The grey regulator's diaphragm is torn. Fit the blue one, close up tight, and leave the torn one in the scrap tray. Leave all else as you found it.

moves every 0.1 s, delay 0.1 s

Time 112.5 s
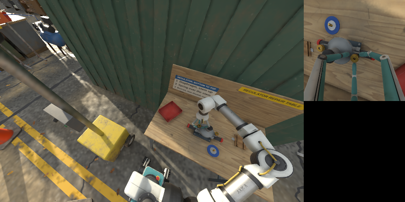C555 R597703332520597490437521575038t500474699i522512699m477513699e619621259

hold
hold
R498499499500500500500
hold
Rt500502500i499499501m502499500
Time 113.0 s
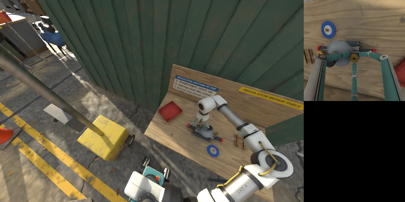C555 R597703332520598490447519582038t500474699i522512699m477513699e619621259

R498498499500499501500t500505500i497498501m504498500
Ri496498500m504498500
R499499499500498501500t500505500i495498500m504498500
R499499500500497501500t500505500i495498500m504498500
R499499500500495501500t500502499i497498499m503498499
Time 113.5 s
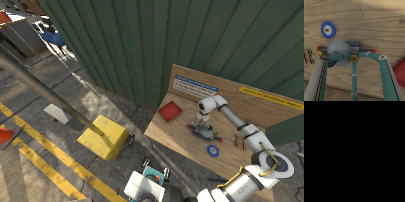C555 R597703332519598490446519582029t500480699i518510699m482511699e619621258

R499499499499492501500t500507497i490494496m510494496
R499499499497483502500t500512495i483490493m516491494
R499498499496472503500t500513496i483490493m516491494
R499498499493457505500e503505498
R499498499491444506500i484489494m516492494
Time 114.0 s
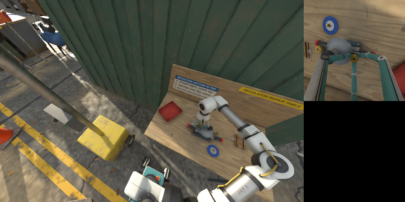C555 R597703332518598491430519569023t500483698i515510699m484508698e620622257

R499498500489436506500m517492494
R499498500489433506500i485488494
R499498499489432506500e503505498
R498498499489432506500
R498498499489432505500
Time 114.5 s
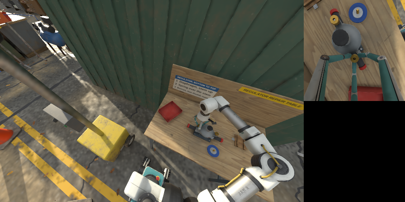C555 R597703332516598492403514480022t500483698i516509699m485508698e621625257

R499498499489432505500
R499498499488432505500
R499499499488432505500e501505501
R499499499488432505500t500512496i483488492m518492494
R499499499490432506500t500514496i480487491m520491493
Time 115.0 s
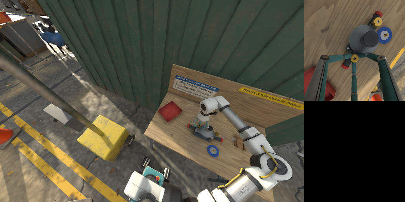C555 R596703332516598492469497405022t500483698i516509699m485508698e622627257

R501498498495434510500t500516495i477485489m523489491
R503498497499436515500t500516494i476484488m524488490e515515479
R503498496501436515500t500510497i484489493m517492494
R503498497501435512500t500512497i482488492m519491493
R501498498501433507500t500516495i480487491m522491491
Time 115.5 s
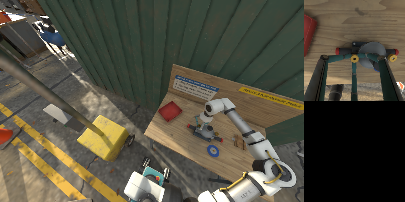C555 R597703332505600498565495424022t500483698i515508699m484508698e626631251

R500499499500434503500t500518494i477486490m524490490e503507497
R499499499500441500500t500519494i477487490
R499498500500453499500
R499495500500471500500t500518494m522489491
R499492500
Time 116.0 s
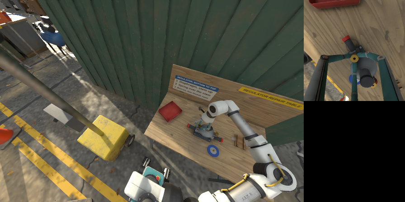C555 R597703332500600500600500508021t500483698i516507699m486509698e628635249

R499492499500496500500
Ri475488490m522487491
hold
hold
R499491499
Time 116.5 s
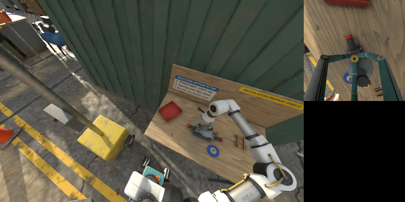C555 R597701332499600500598501520021t500483698i515508699m485508698e628635249

R499483499
R498472499500503500500
R495469496500508500500t500514496i480489492m519489492
R486481488500522499500t500511497i484491494m516492494
R477500478500538499500t500513496i481489492m518490492e504495487
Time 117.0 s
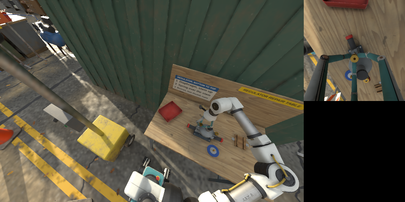C555 R597694332499600500599501516021t500483698i515508699m485508699e627632249

R472517472500551500500t500515495i478488491m521489491e506501485
R472525471500559500500t500517495i476487490m523487490e507505485
R474529473500563501500e506507487
R475530475500564501500e505506489
R477531477500564500500
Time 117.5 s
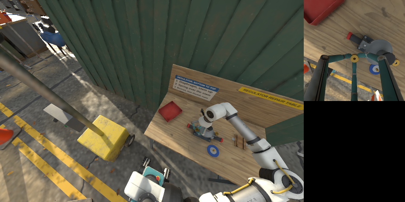C555 R586700321500600500583500444021t500483698i515508699m485508698e629631243

R477531477500564500500
R477536477500565500500
R479539479500563501500e503509495
R484542484500553501500e502511500
R489540489500540500500
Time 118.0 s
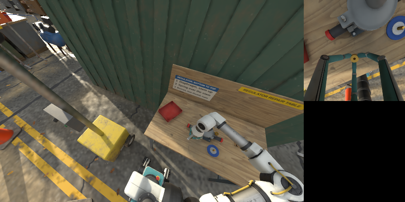C555 R577716311500600501499501400021t500483698i515508699m485508698e631635241

R493532494499524500500
R497521498t500514496i480489492m520489492
R498511499t500511497i484491494m516492494
hold
hold
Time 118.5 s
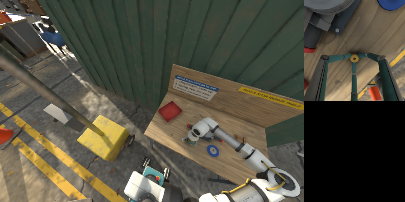C555 R574729308500600500463500407022t500483698i515508699m485508699e631638243

R499499500t500513496i481490492m518490492
hold
hold
hold
hold
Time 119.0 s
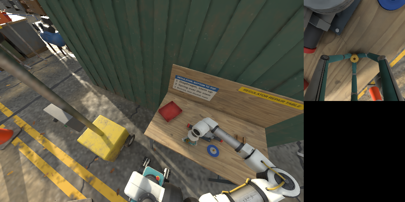C555 R574729309500600500463500407022t500483698i515509698m485508698e631638243

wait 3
Rt500512496i482490493m518490493
R499500499500501500500t500506498i491495497m509495497
Rt500499500i500500501m500500501
Ri501500500m499500500
R499498499t500498500i501501500m499501500
R499492500t500498500i502501499m499501499
